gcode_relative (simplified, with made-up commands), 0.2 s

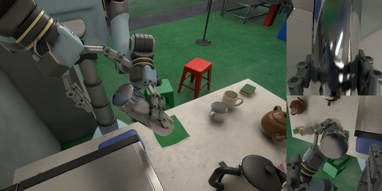R 647 36 551, 5 53 -85, 10 -84 -53, 102. L 664 108 417, 77 -32 -56, 60 66 45, 66. Camera 939 10 768, -70 25 -67, 39 92 -7

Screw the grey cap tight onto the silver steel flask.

T1 G91 G1 X-0.3 Y10.0 Z-18.4 A0.0 B-0.5 C0.0 S92.0
T2 G91 G1 X0.0 Y0.1 Z0.0 A0.0 B0.0 C0.0 S56.8
